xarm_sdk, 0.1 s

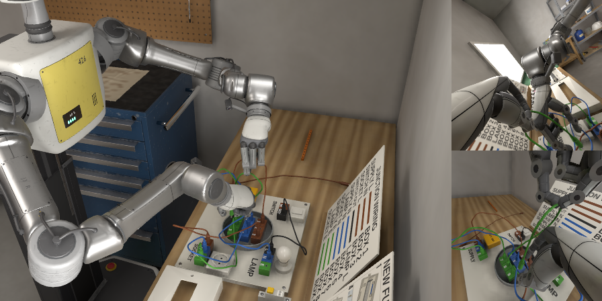R 581 -20 140, -29 28 -91, 79 61 -7, 20, tips 14 25 134, 17 76 136, 6 47 80, -11 43 71. L 625 -13 270, 8 -33 -94, -20 92 -34, 0, tips 19 -46 123, 20 -58 124, 7 -49 67, -11 -47 60. Base. Camera 912 -895 966, -30 77 -56, 94 35 -3
right.set_servo_cartesian([580.9, -19.9, 140.5, -175.7, -23.7, 125.7])
right.set_gripper_position(167)
right.move_thumb(14.4, 25.3, 134.2)
right.move_index(16.7, 76.5, 135.7)
right.move_middle(6.5, 47.3, 80.4)
right.move_ring(-11.0, 43.1, 71.3)
left.set_servo_cartesian([625.1, -13.1, 270.2, -160.3, 0.1, -167.4])
left.set_gripper_position(0)
left.move_thumb(18.8, -45.8, 122.8)
left.move_index(19.8, -57.7, 123.8)
left.move_middle(6.6, -48.6, 67.3)
left.move_ring(-10.6, -47.0, 60.1)
base.move(0.0, 0.0, 0.0)

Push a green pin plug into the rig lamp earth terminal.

right.set_servo_cartesian([577.6, -14.6, 140.1, -175.7, -23.8, 125.8])
right.set_gripper_position(172)
right.move_thumb(15.0, 25.3, 134.3)
right.move_index(16.6, 76.7, 135.6)
right.move_middle(6.2, 47.4, 80.8)
right.move_ring(-11.1, 43.6, 70.6)
left.set_servo_cartesian([624.5, -13.4, 270.1, -160.2, 0.1, -167.4])
left.set_gripper_position(3)
left.move_thumb(20.8, -61.8, 114.8)
left.move_index(22.2, -43.9, 115.7)
left.move_ring(-10.6, -47.0, 60.2)
